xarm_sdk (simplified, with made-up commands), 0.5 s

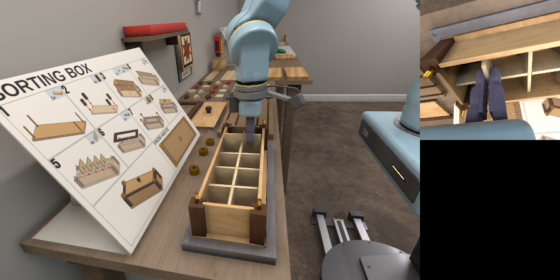R 473 110 66, -1 0 -100, 0 100 0, 4. Base. Camera 443 574 297, 23 -86 -46, -97 -22 -7
arm.set_servo_cartesian([473.0, 109.9, 66.3, 180.0, -0.4, -179.8])
arm.set_gripper_position(42)
base.move(0.0, 0.0, 0.0)

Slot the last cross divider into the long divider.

arm.set_servo_cartesian([473.0, 109.5, 50.1, 180.0, -0.3, -179.8])
arm.set_gripper_position(0)
